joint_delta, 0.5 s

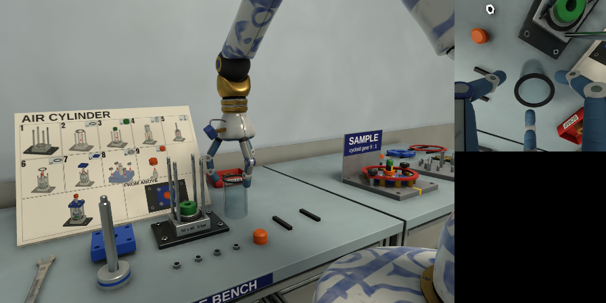R joints -18 27 -18 103 10 52 0, 515 28 951, 0 0 -100, 100 -10 0, 80, tips 0 -48 146, 42 24 147, -42 24 146. Torso joints 528. Base. Camera 25 334 1126, 85 -49 -20, -51 -86 -4

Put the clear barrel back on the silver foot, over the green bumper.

R505517506513508470492499t500501500i500500500m500500500 B500500500
